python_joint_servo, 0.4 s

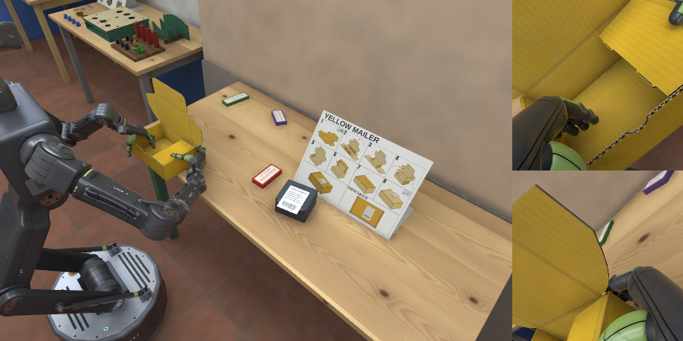R joints 44 49 -78 86 16 26 132, 500 -90 880, -8 100 -5, 99 8 -9, 96, tips 20 -11 122, 20 106 124, 4 107 125, -12 107 121, -28 104 103. L joints 22 19 -44 127 10 -105 49, 381 68 851, -10 -4 -99, -99 5 10, 94, tips 15 7 124, 21 -101 125, 3 -103 126, -12 -102 122, -28 -100 104. Torso joints 417. Base. Camera -10 -1101 1808, 48 54 -69, 75 -66 0
right.servo_j([0.765, 0.856, -1.354, 1.497, 0.283, 0.447, 2.311])
right.gripper.move(0.096)
right.move_thumb(0.020, -0.011, 0.122)
right.move_index(0.020, 0.106, 0.124)
right.move_middle(0.004, 0.107, 0.125)
right.move_ring(-0.012, 0.107, 0.121)
right.move_little(-0.028, 0.104, 0.103)
left.servo_j([0.387, 0.333, -0.764, 2.221, 0.168, -1.825, 0.849])
left.gripper.move(0.094)
left.move_thumb(0.015, 0.007, 0.124)
left.move_index(0.021, -0.101, 0.125)
left.move_middle(0.003, -0.103, 0.126)
left.move_ring(-0.012, -0.102, 0.122)
left.move_little(-0.028, -0.100, 0.104)
torso.move(0.417)
base.move(0.000, 0.000, 0.000)

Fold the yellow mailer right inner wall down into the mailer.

right.servo_j([0.758, 0.850, -1.351, 1.481, 0.282, 0.455, 2.302])
right.move_thumb(0.013, -0.008, 0.122)
right.move_index(0.021, 0.106, 0.124)
right.move_middle(0.004, 0.106, 0.125)
right.move_little(-0.028, 0.104, 0.102)
left.servo_j([0.382, 0.304, -0.625, 2.346, 0.296, -1.776, 0.865])
left.move_thumb(0.015, 0.008, 0.124)
left.move_index(0.021, -0.100, 0.125)
left.move_middle(0.004, -0.102, 0.126)
left.move_ring(-0.012, -0.102, 0.121)
left.move_little(-0.028, -0.101, 0.104)
